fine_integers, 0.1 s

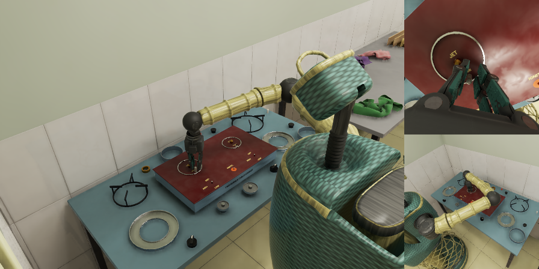R 688 38 110, 0 0 -100, -71 -70 0, 21. Base. Camera -328 694 1080, 68 -47 -56, -60 -80 -6
68847,3799,11030,-28978,12114,43,2102,0,0,0

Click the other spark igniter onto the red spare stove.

68938,3560,12408,-29029,11987,48,2100,0,0,-2
